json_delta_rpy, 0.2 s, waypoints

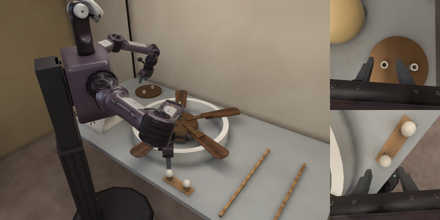R 286 -279 119, 0 0 -100, -43 -90 0, 54. L 474 594 119, -21 45 -87, 90 43 0, 46. Base. Camera -54 -1084 944, 33 78 -53, 91 -41 -4

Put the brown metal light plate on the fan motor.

{"right": {"position": {"x": -0.3, "y": 0.0, "z": 0.1}}, "left": {"position": {"x": 0.1, "y": 0.2, "z": -10.7}, "rotation": {"roll": -0.3, "pitch": 0.0, "yaw": -0.1}, "grip": 0.41}, "base": {"forward": 0.3, "left": -0.4, "turn_left": 0.0}}
